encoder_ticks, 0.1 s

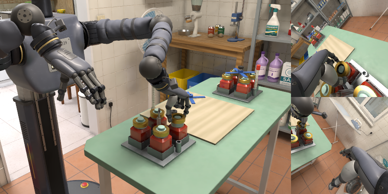R joints 78 59 -49 120 -103 90 -145, 490 -225 287, 1 0 -100, 94 34 0, 96, tips 15 -12 123, 21 106 124, 4 106 125, -13 107 122, -28 104 102. L joints 99 17 -109 87 73 -100 135, 578 127 115, 0 0 -100, -41 -91 0, 33, tips 16 -14 124, 14 -78 125, 6 -45 62, -10 -43 56, -22 -41 51. Torso joints 689. Base. Camera 990 -634 557, -54 74 -39, 81 59 -1
2934,2719,1496,3415,875,3076,402,96,15,-12,123,21,106,124,4,106,125,-13,107,122,-28,104,102,3170,2245,807,3041,2877,905,3578,33,16,-14,124,14,-78,125,6,-45,62,-10,-43,56,-22,-41,51,689,0,0,2048

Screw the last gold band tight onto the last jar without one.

2934,2719,1496,3415,875,3076,402,96,15,-12,123,21,106,124,4,106,125,-13,107,122,-28,104,102,3165,2244,806,3039,2872,908,3581,17,16,-37,120,17,-56,120,6,-45,62,-10,-43,56,-21,-41,51,689,0,0,2048
